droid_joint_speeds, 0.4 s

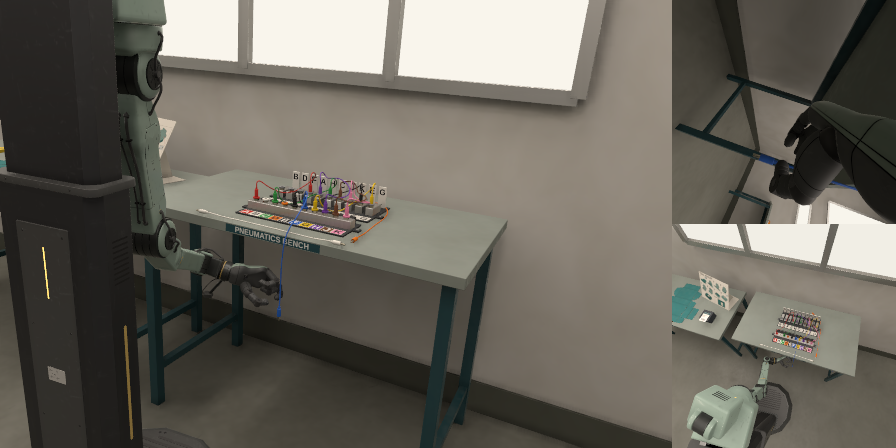R joints -10 5 60 -79 -77 39, 474 -177 642, -34 -86 -37, 92 -38 4, 14, tips 22 33 129, 23 80 130, 8 52 90, -13 48 79. Torso joints 608. Base. Camera -903 -837 1400, 90 31 -31, 34 -94 7

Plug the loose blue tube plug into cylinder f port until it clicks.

[0.13, 0.02, -0.20, -0.08, 0.17, 0.14, 0.90, 0.000, 0.007, -0.003, 0.000, -0.005, -0.002, 0.000, 0.000, -0.004, 0.000, 0.000, 0.000, 0.000, 0.000, 0.000, 0.000]
